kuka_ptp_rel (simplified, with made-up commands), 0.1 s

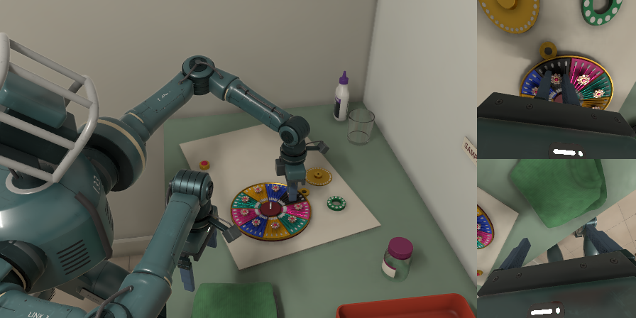R joints 104 8 -83 100 -75 97 -86, 349 45 153, 0 0 -100, 0 -100 0, 110. L joints -52 112 39 94 103 -75 43, 444 440 33, 0 0 -100, 42 -91 0, 21. Torso joints 150. Base. Camera 672 -567 963, -28 73 -62, 94 33 -3

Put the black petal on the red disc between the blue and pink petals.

L: GRIP(39.0)
